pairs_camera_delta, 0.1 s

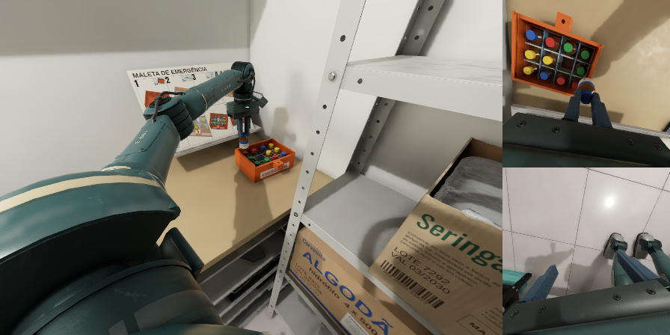R 114 915 165, 0 82 58, -89 -27 38, 110. L -29 -130 705, -1 81 58, -79 35 -50, 20. Base. Head 46 35. Camera 1319, 0 -81 -58

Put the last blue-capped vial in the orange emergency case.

R: position x=+0 y=+0 z=+0 rotation rx=+0.0 ry=+0.0 rz=+0.1 | L: position x=+0 y=+0 z=-1 rotation rx=+0.1 ry=+0.0 rz=+0.0 grip=-20 | base forward=+10 left=+16 turn_left=-4.2 | head pan=-0.2 tilt=+0.0
